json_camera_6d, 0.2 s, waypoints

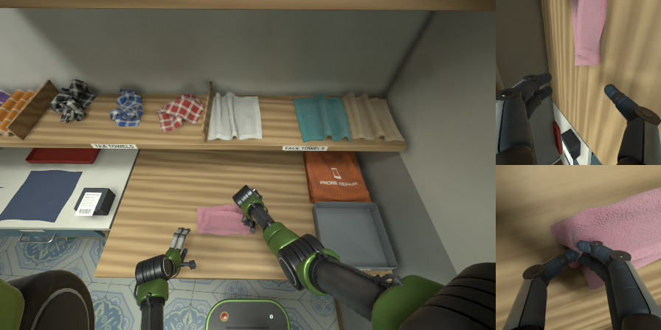R 14 262 1033, -20 54 81, -97 -25 -8, 0, tips 0 -8 143, 12 6 144, -12 5 146. L -241 293 867, 12 -31 94, -9 94 33, 78, tips 0 49 145, 12 -47 146, -12 -47 146. Base. Head 0 54. Camera 1013, 0 -58 -81
{"right": {"position": [0.014, 0.262, 1.033], "rotation": [-0.159, 0.802, -0.576, -0.966, -0.246, -0.077], "gripper": 0.000, "thumb": [0.000, -0.008, 0.143], "index": [0.012, 0.006, 0.144], "middle": [-0.012, 0.005, 0.146]}, "left": {"position": [-0.241, 0.293, 0.867], "rotation": [0.988, 0.125, -0.088, -0.090, 0.941, 0.326], "gripper": 0.078, "thumb": [0.000, 0.049, 0.145], "index": [0.012, -0.047, 0.146], "middle": [-0.012, -0.047, 0.146]}, "base": [0.000, 0.000, 0.000], "head": [-0.001, 0.951]}

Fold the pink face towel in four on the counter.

{"right": {"position": [0.012, 0.254, 1.028], "rotation": [-0.159, 0.801, -0.578, -0.966, -0.246, -0.075], "gripper": 0.000, "thumb": [0.000, 0.020, 0.124], "index": [0.012, -0.015, 0.133], "middle": [-0.012, -0.020, 0.131]}, "left": {"position": [-0.241, 0.292, 0.867], "rotation": [0.988, 0.125, -0.088, -0.090, 0.941, 0.327], "gripper": 0.079, "thumb": [0.000, 0.049, 0.145], "index": [0.012, -0.047, 0.146], "middle": [-0.012, -0.048, 0.146]}, "base": [0.000, 0.000, 0.000], "head": [0.000, 0.951]}
